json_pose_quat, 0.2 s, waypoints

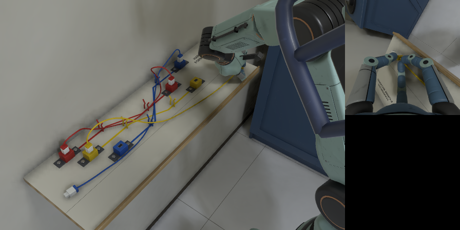R 391 -343 14, -9 -67 -74, 9 73 -68, 8, tips 0 -22 147, 7 1 142, -7 1 142. Base. Camera 65 558 728, 39 -60 -70, -84 -55 0
{"arm": {"position": [0.391, -0.343, 0.014], "rotation": [0.023, -0.060, -0.930, 0.362], "gripper": 0.008, "thumb": [0.000, -0.022, 0.147], "index": [0.007, 0.001, 0.142], "middle": [-0.007, 0.001, 0.142]}, "base": [0.000, 0.000, 0.000]}

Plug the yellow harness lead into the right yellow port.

{"arm": {"position": [0.391, -0.344, 0.013], "rotation": [0.023, -0.059, -0.930, 0.361], "gripper": 0.000, "thumb": [0.000, -0.021, 0.147], "index": [-0.002, -0.001, 0.137], "middle": [0.001, -0.001, 0.138]}}
